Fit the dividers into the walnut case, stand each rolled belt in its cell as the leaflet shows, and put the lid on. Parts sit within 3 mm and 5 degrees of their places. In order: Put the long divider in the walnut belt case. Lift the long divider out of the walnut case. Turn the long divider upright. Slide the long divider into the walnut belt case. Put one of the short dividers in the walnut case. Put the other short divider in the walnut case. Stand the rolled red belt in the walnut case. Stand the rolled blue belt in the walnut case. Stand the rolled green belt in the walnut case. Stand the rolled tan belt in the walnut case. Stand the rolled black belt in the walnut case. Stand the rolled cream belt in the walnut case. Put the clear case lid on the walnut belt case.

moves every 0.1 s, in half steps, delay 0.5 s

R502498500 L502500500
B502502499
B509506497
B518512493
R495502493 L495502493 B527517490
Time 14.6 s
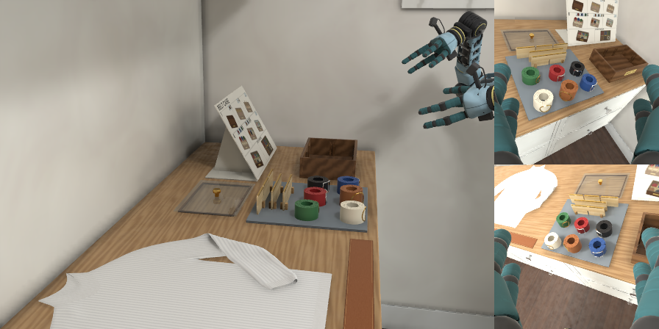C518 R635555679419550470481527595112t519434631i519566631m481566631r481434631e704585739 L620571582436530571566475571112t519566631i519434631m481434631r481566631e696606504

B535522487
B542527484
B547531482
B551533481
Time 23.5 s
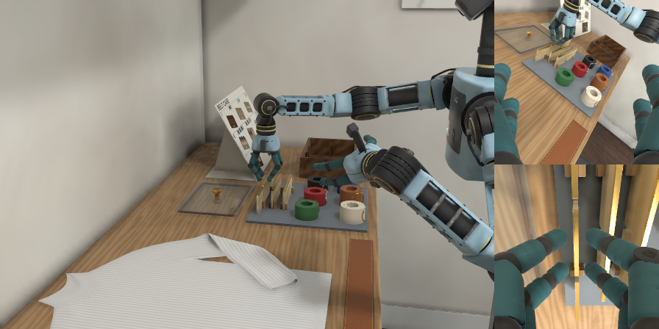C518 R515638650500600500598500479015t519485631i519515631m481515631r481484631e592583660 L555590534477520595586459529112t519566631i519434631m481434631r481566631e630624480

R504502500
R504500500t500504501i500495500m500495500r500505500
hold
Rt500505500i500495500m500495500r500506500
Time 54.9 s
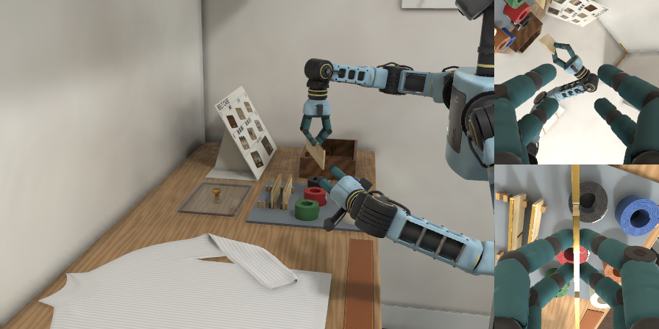C518 R556614667499600500600502508000t519493630i519507631m481507630r481493631e623572697 L552609552477502597434426486036t519526631i519474631m481474631r481526631e638629490

R553512644502518500500 L507470473477508576500m500497500r500503500
R551512637502516500500 L507470473479510578500t500503500i500496500m500496500r500504500
R548516629502516500500 L507472471479510576500
R545520621502514500500 L505472470479510576500t500503500i500496500m500497500r500503500
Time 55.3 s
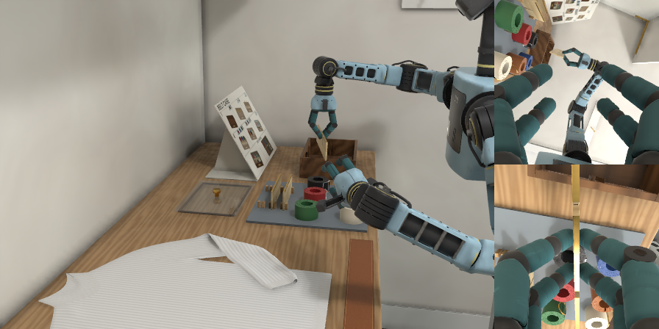C518 R565615694499600500600501497000t519493630i519507631m481507630r481493631e639571703 L553604548481506598471404500043t519529631i519471631m481471631r481529631e635630490

R538528604504512500500 L505470472479510576500
R532534583504510500500 L507470473479510576500t500504500i500497500m500497500r500503500
R521528552 L507470473477510576500
L507470471477510576500t500503500i500497500m500497500r500504500
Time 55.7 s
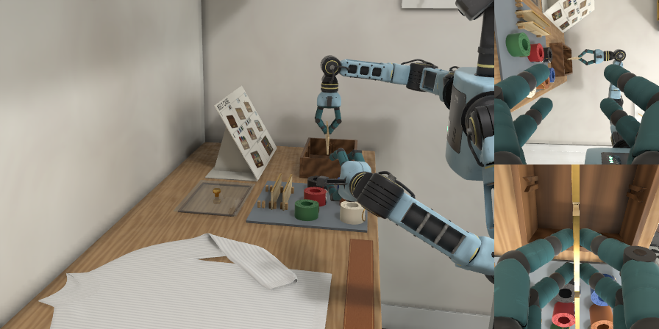C518 R573617717499600500599501488000t519493630i519507631m481507630r481493631e648570705 L554600544482511598515402514048t519532631i519468631m481468631r481532631e632629489

R503504508 L507472471479508574500r500503500
L507474473481508569500m500498500
L504482480487506549500
L503490490
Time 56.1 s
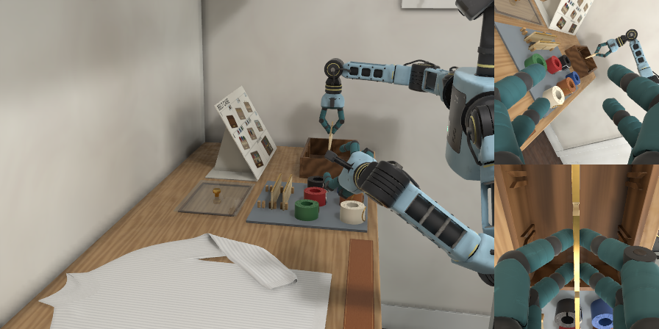C518 R578622734499600500598501481000t519493630i519507631m481507630r481493631e650571705 L555595539481516597555420524055t519536631i519465631m481465631r481535631e629629488

R502498498
Rt500517491i500470479r500530478
hold
hold
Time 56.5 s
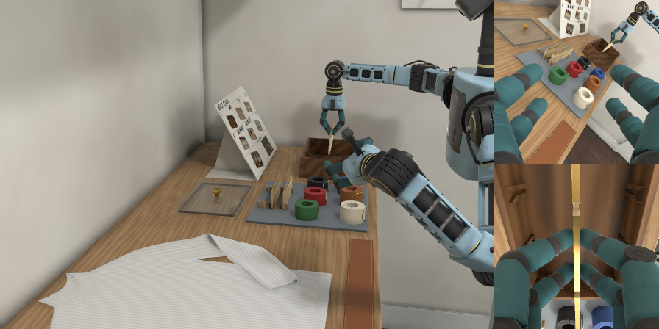C518 R579623736499600501598501480000t519493630i519507631m481507630r481493631e650571705 L555591535478520596583452529059t519538631i519462631m481463631r481538631e626629488

hold
hold
R500498496 L502500496
R501496494
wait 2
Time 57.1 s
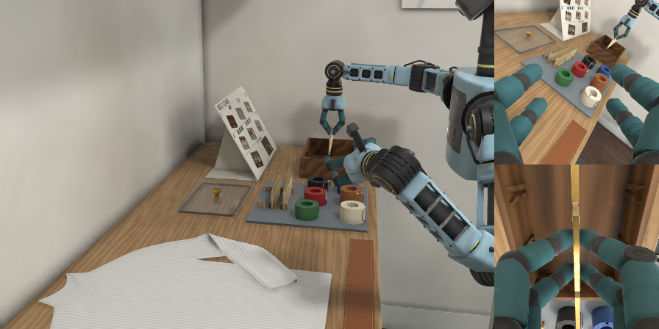C518 R579624736499600501598501480000t519493630i519507630m481507630r481493630e650571705 L555590534478520595586459529059t519538631i519462631m481462631r481538631e625629488

R502498498
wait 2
R500508498500502500500
R498518500
R498528500
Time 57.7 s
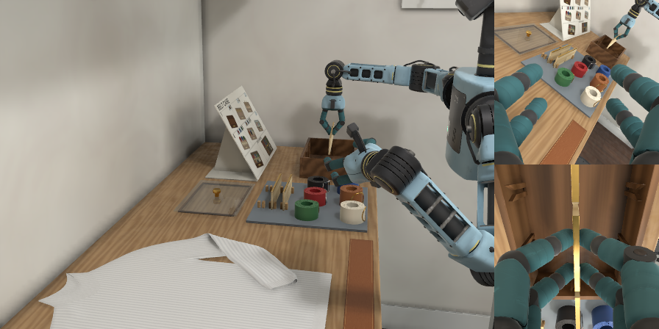C518 R579623736499600501598501480000t519493630i519507630m481507630r481493630e650571705 L555590534478520595586459529059t519538631i519462631m481462631r481538631e625629488

R500532500500502500500
R502538498
R502542498
R502546498
R502546498502500500500
R502546498
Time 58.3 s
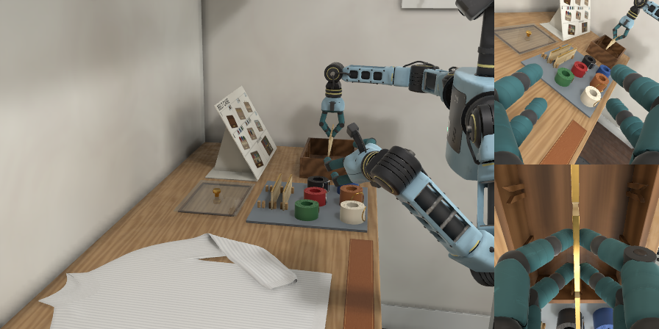C518 R578626736499600501598501479000t519493630i519507630m481507630r481493630e649572705 L556590534478520595586459529059t519538631i519462631m481462631r481538631e625629488

R502544498
R502540498
R502534498t500513494i500477486m500477486r500524486
R502522498t500505498i500492496m500492496r500509496
